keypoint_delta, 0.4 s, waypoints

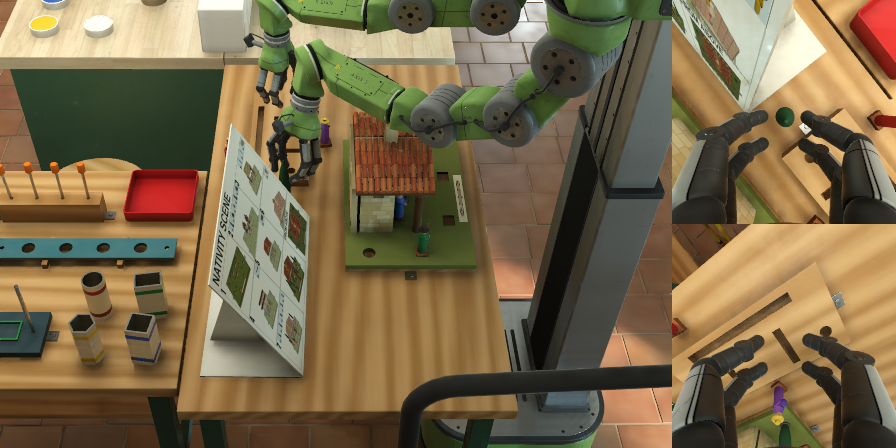R -126 1292 1701, 0 100 1, 50 0 87, 42, tips 18 -29 147, 18 29 147, -18 29 147, -18 -28 146. L -93 1293 1433, -22 94 -26, -77 0 64, 35, tips 19 26 147, 18 -26 147, -18 -26 147, -18 26 146. Base. Camera 1383, 0 71 70, 100 -1 0

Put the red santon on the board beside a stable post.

R500500500497500496502500504t500501500i500500500m500500500r500500500 L500529500506499494491499506t500495500i500505500m500507500r500493500
